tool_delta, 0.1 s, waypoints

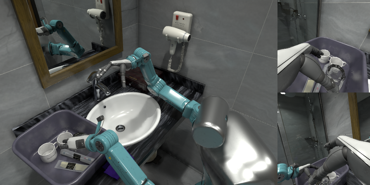R -119 473 717, -22 46 -86, -93 -37 4, 96, tips 16 -12 123, 21 106 124, 4 106 125. L -266 678 567, -25 68 70, 94 0 33, 96, tips 15 12 123, 21 -106 124, 4 -106 125. Camera 1651, 0 60 80, 100 0 0

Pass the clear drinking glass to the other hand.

R530462477504511501500t500500500i500500500 L500500499500500500500
